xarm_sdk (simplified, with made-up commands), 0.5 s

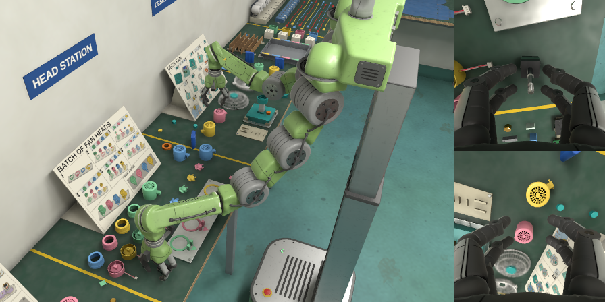R 599 -292 151, 0 0 -100, 95 33 0, 53, tips 18 -35 147, 18 35 147, -18 34 147, -18 -35 147. L 441 528 28, -1 0 -100, -98 20 1, 38, tips 18 27 146, 18 -27 147, -18 -27 146, -18 27 146. Base. Camera -34 1184 1197, 27 -72 -64, -93 -38 3
right.set_servo_cartesian([598.8, -292.5, 151.2, -179.9, 0.0, 109.0])
right.set_gripper_position(360)
right.move_thumb(18.2, -34.5, 146.8)
right.move_index(18.4, 34.9, 146.8)
right.move_middle(-18.4, 34.5, 146.5)
right.move_ring(-18.4, -34.6, 146.9)
left.set_servo_cartesian([441.2, 527.7, 28.3, 179.6, -0.1, -101.4])
left.set_gripper_position(254)
left.move_thumb(18.5, 26.7, 146.4)
left.move_index(18.4, -26.9, 146.8)
left.move_middle(-18.4, -27.3, 146.4)
left.move_ring(-18.4, 27.1, 146.5)
base.move(0.0, 0.0, 0.0)

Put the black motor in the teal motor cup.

right.set_servo_cartesian([598.7, -292.6, 151.2, -179.9, -0.1, 109.0])
right.set_gripper_position(359)
right.move_thumb(18.2, -34.8, 146.8)
right.move_index(18.4, 34.5, 147.1)
right.move_middle(-18.4, 34.8, 146.6)
right.move_ring(-18.4, -35.0, 146.9)
left.set_servo_cartesian([440.5, 527.0, 27.6, 179.6, -0.1, -101.4])
left.set_gripper_position(179)
left.move_thumb(18.5, 20.7, 146.4)
left.move_index(18.4, -20.6, 146.8)
left.move_middle(-18.4, -23.2, 146.4)
left.move_ring(-18.4, 22.1, 146.5)
base.move(-0.1, -0.1, 0.0)
